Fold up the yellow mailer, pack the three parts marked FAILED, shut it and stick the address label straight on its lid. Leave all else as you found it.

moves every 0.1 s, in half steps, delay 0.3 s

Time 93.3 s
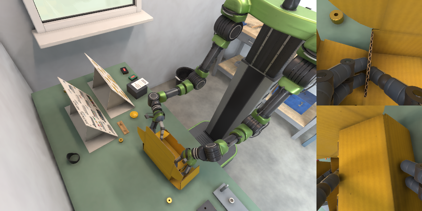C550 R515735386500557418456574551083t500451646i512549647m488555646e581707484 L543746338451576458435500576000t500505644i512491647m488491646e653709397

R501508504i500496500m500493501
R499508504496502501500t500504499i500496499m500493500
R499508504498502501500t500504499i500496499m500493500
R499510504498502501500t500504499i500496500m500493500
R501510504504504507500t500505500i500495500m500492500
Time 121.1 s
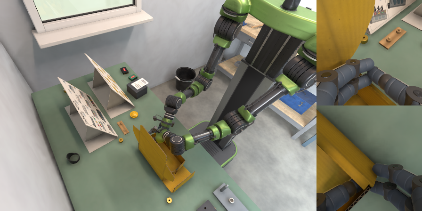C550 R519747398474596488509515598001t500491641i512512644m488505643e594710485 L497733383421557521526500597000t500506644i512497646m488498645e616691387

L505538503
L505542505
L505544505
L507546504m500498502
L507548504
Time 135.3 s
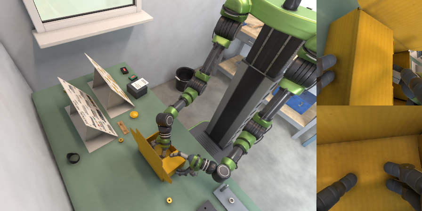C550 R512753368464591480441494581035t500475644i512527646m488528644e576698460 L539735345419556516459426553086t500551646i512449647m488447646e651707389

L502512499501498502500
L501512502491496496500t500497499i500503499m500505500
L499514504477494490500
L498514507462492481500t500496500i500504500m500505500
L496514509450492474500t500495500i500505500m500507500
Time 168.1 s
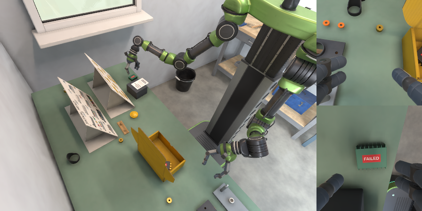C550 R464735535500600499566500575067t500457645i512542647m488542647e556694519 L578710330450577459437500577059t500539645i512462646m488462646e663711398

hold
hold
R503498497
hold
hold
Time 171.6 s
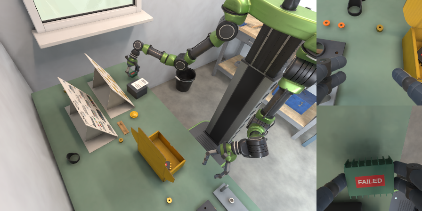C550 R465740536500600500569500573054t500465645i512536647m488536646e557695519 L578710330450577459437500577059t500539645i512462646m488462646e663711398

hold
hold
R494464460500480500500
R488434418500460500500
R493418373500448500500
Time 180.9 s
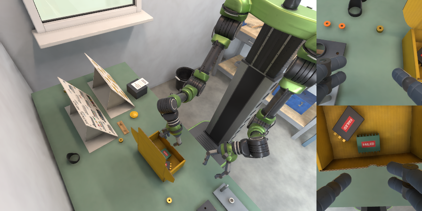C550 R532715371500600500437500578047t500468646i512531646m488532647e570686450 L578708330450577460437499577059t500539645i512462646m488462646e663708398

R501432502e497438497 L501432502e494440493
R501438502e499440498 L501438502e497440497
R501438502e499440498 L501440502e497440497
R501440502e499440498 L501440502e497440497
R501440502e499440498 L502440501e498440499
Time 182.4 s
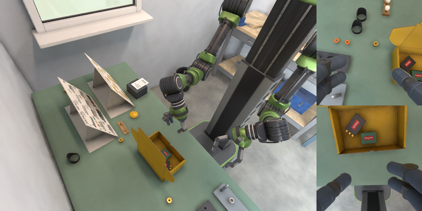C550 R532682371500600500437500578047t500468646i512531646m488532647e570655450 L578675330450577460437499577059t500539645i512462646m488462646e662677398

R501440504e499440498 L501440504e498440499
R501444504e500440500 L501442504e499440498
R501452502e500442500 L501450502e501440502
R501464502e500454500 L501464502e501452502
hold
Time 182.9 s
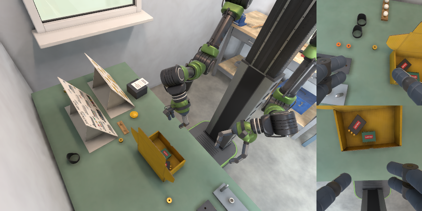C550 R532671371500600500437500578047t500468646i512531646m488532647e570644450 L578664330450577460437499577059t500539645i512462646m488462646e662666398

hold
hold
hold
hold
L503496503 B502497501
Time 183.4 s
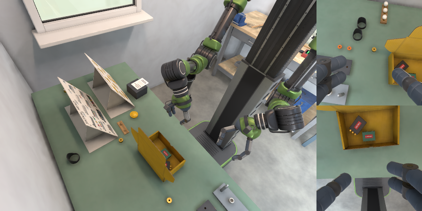C550 R532665371500600500437500578047t500468646i512531646m488532647e570636450 L578658330450577460437499577059t500539645i512462646m488462646e663658398

B504491503
B508483506
B511475509
B515468512
B518462514
B521457516
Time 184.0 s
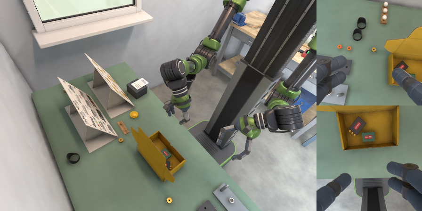C550 R531665371500600500436500577047t500468646i512531646m488532647e567636451 L577657330450576459436499577059t500539645i512462646m488462646e660658400

B523452518
B525447520
B528442521
B530438522
B531435524
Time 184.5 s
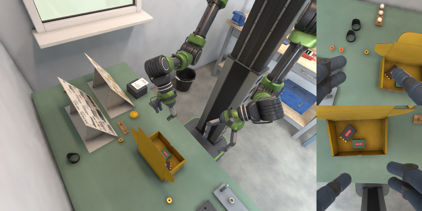C550 R515665376500600500432500574047t500468646i512531646m488532647e549636457 L564657337452577457432499574059t500539645i512462646m488462646e644658411

B532433525
B533432525
B534431525
B533432525
B533432525
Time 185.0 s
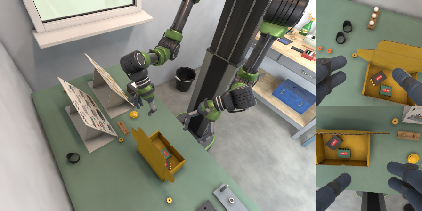C550 R489665382500600500426500567047t500468646i512531646m488532647e512636466 L541657348456577453426499567059t500539645i512462646m488462646e612658430

L501498502 B532434525
B531435524
B530439523
B528442521
B526447520
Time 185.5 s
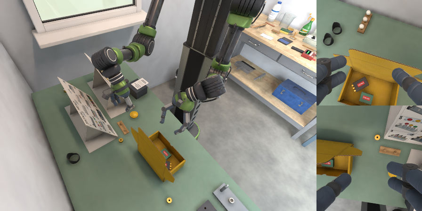C550 R466665385500600500421500561047t500468646i512531646m488532647e485636470 L520657355460577449421499561059t500539645i512462646m488462646e587658441

R504498501 B523452518
B520458516
B517463513
B514469511
B511476509
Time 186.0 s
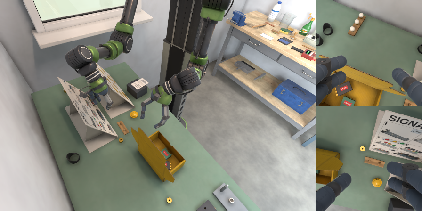C550 R444665386501600500417500555047t500468646i512531646m488532647e457636473 L500657360465577446416500555059t500539645i512462646m488462646e561658451

B508484506
B504491503
hold
hold
hold
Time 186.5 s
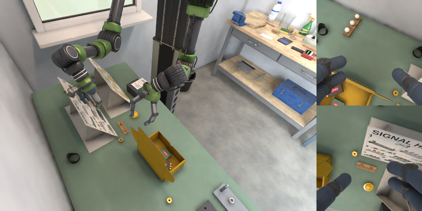C550 R433665386501600500415500552047t500468646i512531646m488532647e443636473 L490657363467577445414500552059t500539645i512462646m488462646e548658455

hold
hold
hold
hold
hold
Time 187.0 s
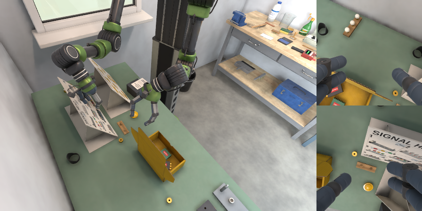C550 R433665386500600500414500552047t500468646i512531646m488532647e442636473 L491657362466576445414499552059t500539645i512462646m488462646e547658456

hold
hold
R506482523485486521500
R508466544472472541500
R504458569462458560500
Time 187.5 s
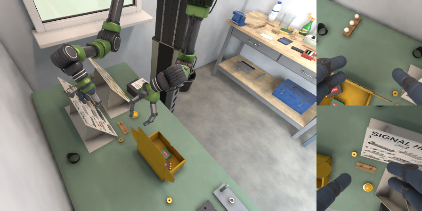C550 R433665386500600500414500552047t500468646i512531646m488532647e442636473 L490657362466577445414499552059t500539645i512462646m488462646e547658456

R494458586460450569500
R480468603465446571500
R466476613472442572500
R452488621478440574500
R439498628487438574500
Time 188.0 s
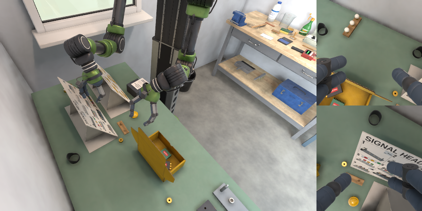C550 R433660393478596482408486537047t500468646i512531646m488532647e448645483 L490657362466577445414499552059t500539645i512462646m488462646e547658456

R428508635492436572500
R420516642499434573500
R413522646505432571500
R407530647512430569500
R403538648520428565500
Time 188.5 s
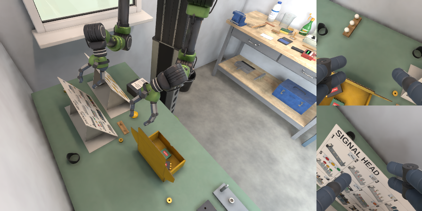C550 R423657414450573454416446507047t500468646i512531646m488532647e454656510 L490657362466577445414499552059t500539645i512462646m488462646e547658455

R400544645525428562500
R398552643530428558500
R395558640533426555500
R392564637539426552500
R391568633544426548500
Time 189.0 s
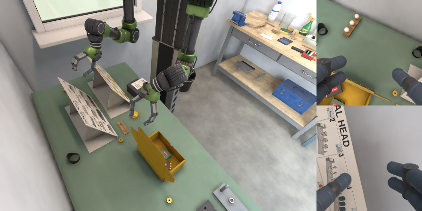C550 R405662441448554434452417471047t500468646i512531646m488532647e464659538 L490657363466577445414499552059t500539645i512462646m488462646e547658455

R392572628547426545500
R390576623551428542500
R392582616555428537500
R394584605558428532500
R399588595561428527500
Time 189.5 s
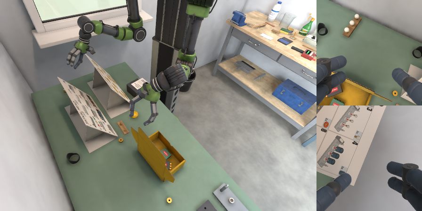C550 R384675468467558425508423437047t500468646i512531646m488532647e473658539 L490657363466577445414499552059t500539645i512462646m488462646e547658455

R403590586564428524500
R409592576566428522500
R412594567567428517500
R418598551570430512500
R425602539570432508500
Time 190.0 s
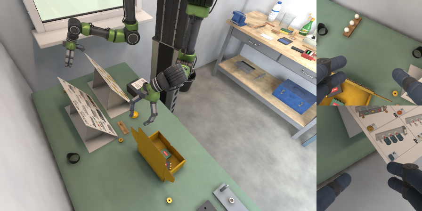C550 R367690485485576437549451428047t500468646i512531646m488532647e464659533 L490657363466577445414499552059t500539645i512462646m488462646e547658455

R435604521572432506500
R442606509573432501500
R452608498574434499500
R461602492572438497500
R475576490553454498500
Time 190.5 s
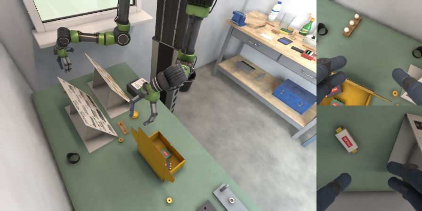C550 R353710496500596473582484445047t500468646i512531646m488532647e449658528 L490657363466577445414500552059t500539645i512462646m488462646e547658455

hold
R495516497
hold
hold
hold
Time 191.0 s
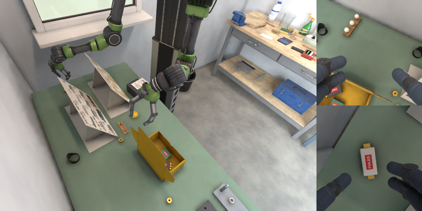C550 R345728496504599516597500476047t500468646i512531646m488532647e436655520 L490657362467577445414500552059t500539645i512462646m488462646e547658455

R499542498500498500500
R499580498m500499500
R501608498
R502606499500498500500t500501500
R504590499
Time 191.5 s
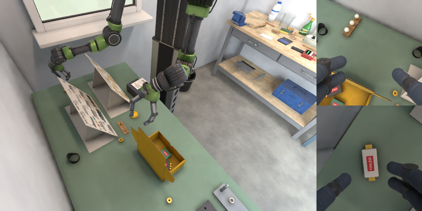C550 R345728496504599517597500477047t500468646i512531646m488532647e436655520 L490657363466577445414500552059t500539645i512462646m488462646e547658455

R502570501m500499500
R504552501t500504499i500497500m500496499
R502538501t500504500m500496500
R502526501t500502500i500499500m500498500
R502518501t500506499i500495499m500495499
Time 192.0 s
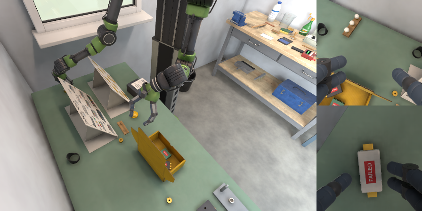C550 R345747496504598517598500478046t500468646i512531646m488531647e429652516 L490657363467577445414500552059t500539645i512462646m488462646e547658455

Rt500505500i500496500m500495500
Rm500495500
Rt500504501i500497501m500496501
Rt500498500i500496500m500501500
Rt500498500i500496500
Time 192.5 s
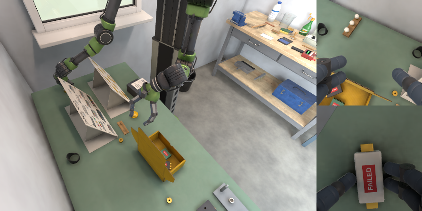C550 R345753496504598517598500478034t500475645i512526646m488525646e425650514 L490657363467577445414500552059t500539645i512462646m488462646e547658455

Rt500506498i500498499m500495498
Rt500514496i500494498m500490497
Rt500519494i500490497m500486497
Rm500486496
Ri500488496
Rt500515495i500488497
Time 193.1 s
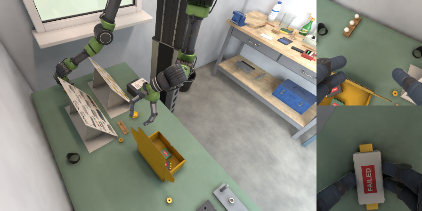C550 R345753496504598517598500478030t500477645i512524646m488524646e425650514 L490657363467577445414500552059t500539645i512462646m488462646e547658455

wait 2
R500496500
R500490500
R502480499
R502458501
R502434501
R502406501
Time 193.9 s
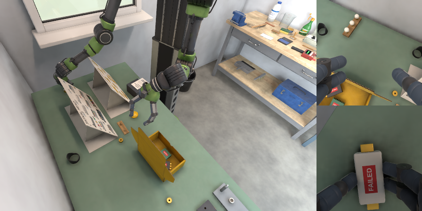C550 R345752495504598517598500478028t500478645i512524646m488524646e425650514 L490657363467577445414500552059t500539645i512462646m488462646e547658455

R505384503500498500500
R518362506500490500500
R535348507500482500500
R556340500500474500500
R572338489500470500500
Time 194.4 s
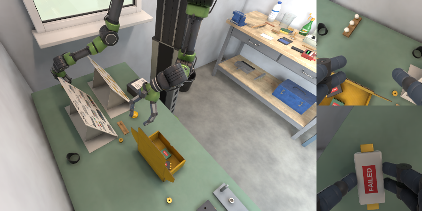C550 R345739496504598517598500479028t500478645i512524646m488524646e432653518 L490657363467577445414500552059t500539645i512462646m488462646e547658455

R583344471500470500500
R592352457499470498500
R598362441499470498500
R601370429501470498500
R604378418502472499500
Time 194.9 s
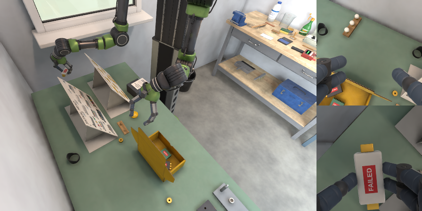C550 R357707493500599517600501497028t500478645i512524646m488524646e450658526 L490657363467577445414500552059t500539645i512462646m488462646e547658455

R607386411502472499500
R609394405499472498500
R609400398499472498500
R610408392499472498500
R610414386499474498500
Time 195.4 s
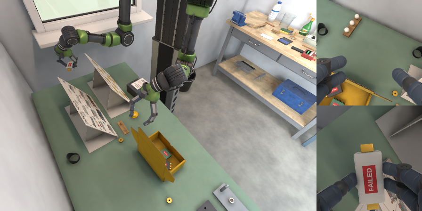C550 R374686480497598518599501514028t500478645i512524646m488524646e455659527 L490657363467577445414500552059t500539645i512462646m488462646e547658455

R609422382499474498500
R610428375499474498500
R608434372499472498500
R609442367499470498500
R606450364499468498500
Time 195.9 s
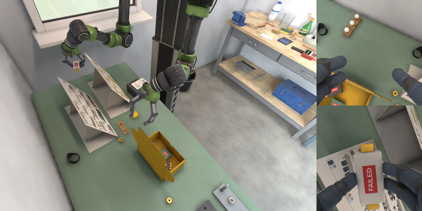C550 R394669459494598517595500531028t500478645i512524646m488524646e453658520 L490657363467577445414500552059t500539645i512462646m488462646e547658455

R603458359498468499500
R598472354498464499500
R588490350498460501500
R566520352498454501500
R541546361498450501500
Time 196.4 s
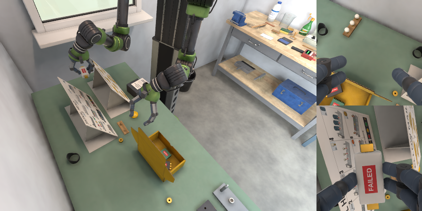C550 R414660433491598516587500549028t500478645i512524646m488524646e452654504 L490657362467577445414500552059t500539645i512462646m488462646e547658455

R521548399498460499500
hold
hold
R499504496
hold
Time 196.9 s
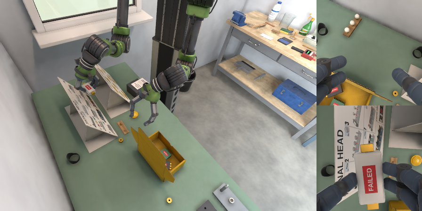C550 R424664408487598513570500572028t500478645i512524646m488524646e454649490 L490657362466577445414499552059t500539645i512462646m488462646e547658455

hold
hold
hold
R499500502
hold
hold
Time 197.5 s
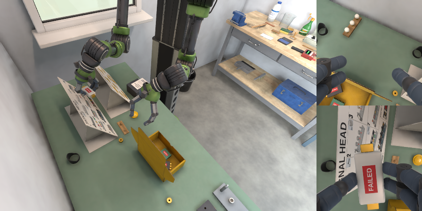C550 R424665406487599512568500574028t500478645i512524646m488524646e454649489 L490657363466577445414499552059t500539645i512462646m488462646e547658455

R499498502
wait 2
B499501499
B498506498
B496513496
B494521494
Rt500514496i500488496m500485495 B491528491
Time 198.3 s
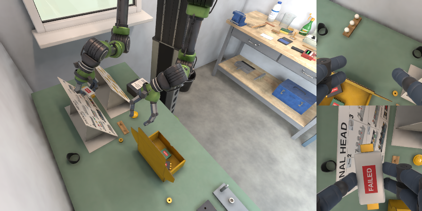C550 R424666406487599512568500573028t500478645i512524646m488524646e454649489 L490657362466577445414499552059t500539645i512462646m488462646e547658455

B489535489
B487542487
B486547485
B485552483
B483556482
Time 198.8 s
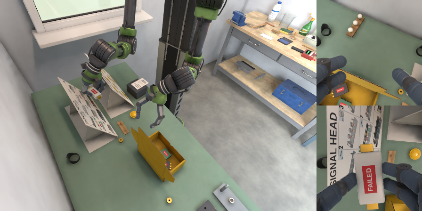C550 R433666405488599512570500572029t500477645i512523646m488523646e465649487 L498657359465577446416500554059t500539645i512462646m488462646e556658451

B482560481
B481564480
B481567479
B480569478
B479569478
